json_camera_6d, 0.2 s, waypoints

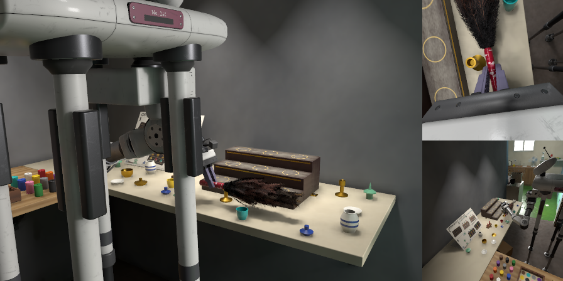R 7 160 1299, 37 93 -6, -55 17 -82, 14. Base. Camera 485, -2 -98 -20
{"arm": {"position": [0.007, 0.160, 1.299], "rotation": [0.750, -0.339, -0.569, -0.547, 0.166, -0.820], "gripper": 0.014}, "base": [0.000, 0.000, 0.000]}

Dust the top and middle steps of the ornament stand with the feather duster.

{"arm": {"position": [0.017, 0.108, 1.303], "rotation": [0.812, -0.269, -0.519, -0.494, 0.158, -0.855], "gripper": 0.000}, "base": [0.000, 0.000, 0.000]}
